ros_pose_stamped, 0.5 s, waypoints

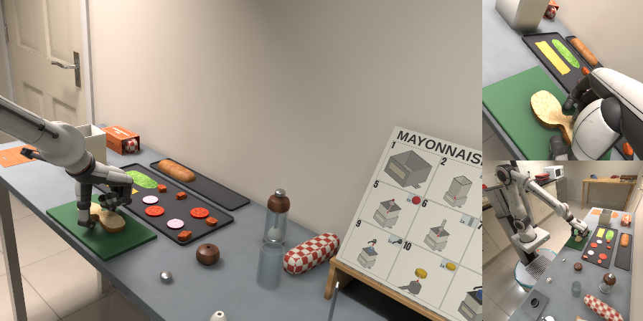R 503 250 22, 1 1 -100, 86 51 1, 35, tips 21 28 165, 21 107 167, 9 62 105, -14 58 92, -31 56 82. Base. Camera 176 -710 632, 57 72 -40, 80 -59 8
pose: {position: {x: 0.5028, y: 0.2500, z: 0.0216}, orientation: {x: 0.494, y: 0.869, z: 0.005, w: 0.004}}
gripper: {position: 0.0353}
thumb: {thumb_x: 0.0212, thumb_y: 0.0279, thumb_z: 0.1648}
index: {index_x: 0.0211, index_y: 0.1071, index_z: 0.1666}
middle: {middle_x: 0.0091, middle_y: 0.0619, middle_z: 0.1054}
ring: {ring_x: -0.0141, ring_y: 0.0584, ring_z: 0.0918}
little: {little_x: -0.0311, little_y: 0.0565, little_z: 0.0821}
base: {forward: 0.0000, left: 0.0000, turn_left: 0.000}

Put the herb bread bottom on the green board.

pose: {position: {x: 0.4995, y: 0.2505, z: 0.0425}, orientation: {x: 0.494, y: 0.869, z: 0.002, w: 0.002}}
gripper: {position: 0.0431}
thumb: {thumb_x: 0.0205, thumb_y: 0.0237, thumb_z: 0.1661}
index: {index_x: 0.0209, index_y: 0.1097, index_z: 0.1676}
middle: {middle_x: 0.0091, middle_y: 0.0622, middle_z: 0.1060}
ring: {ring_x: -0.0141, ring_y: 0.0575, ring_z: 0.0938}
little: {little_x: -0.0299, little_y: 0.0554, little_z: 0.0846}
base: {forward: 0.0000, left: 0.0001, turn_left: 0.000}
